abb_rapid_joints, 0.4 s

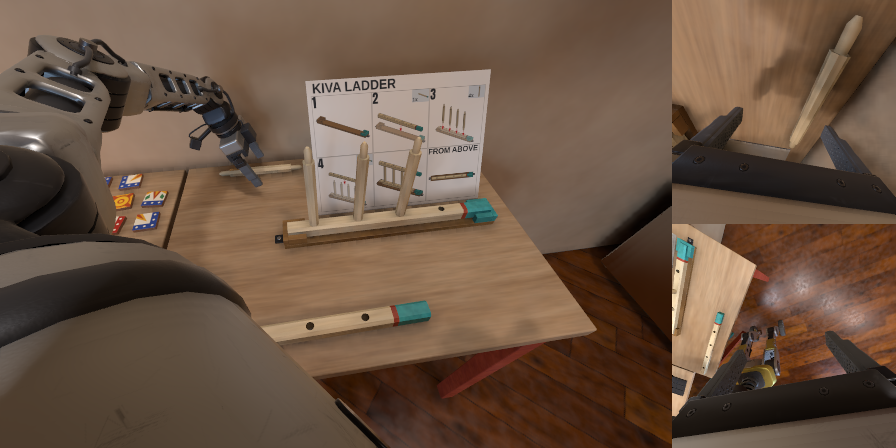R joints -11 138 38 89 -41 106 -153, 358 -298 526, 0 0 -100, 0 -100 0, 110. L joints 77 69 -116 44 -41 57 -86, 428 595 53, 26 -23 -94, 67 74 0, 109. Torso joints 465. Base. Head 40 50. Camera 99 49 534, 49 41 -76, 64 -77 0
T_ROB_R: MoveAbsJ [-11.1,137.9,38.3,88.6,-41.4,105.9,-152.5], vmax, fine, tool0;
T_ROB_R: g_MoveTo 110.0;
T_ROB_L: MoveAbsJ [76.6,69.5,-115.8,44.2,-40.7,56.7,-85.6], vmax, fine, tool0;
T_ROB_L: g_MoveTo 109.3;
Set_torso [465.2];
Set_base [0.0,0.0,0.0];
Set_head [39.9,49.9];

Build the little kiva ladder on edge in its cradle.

T_ROB_L: MoveAbsJ [68.4,65.0,-113.2,37.3,-34.8,55.5,-90.6], vmax, fine, tool0;
T_ROB_L: g_MoveTo 69.3;
Set_base [0.0,-0.1,0.0];
Set_head [39.8,49.9];
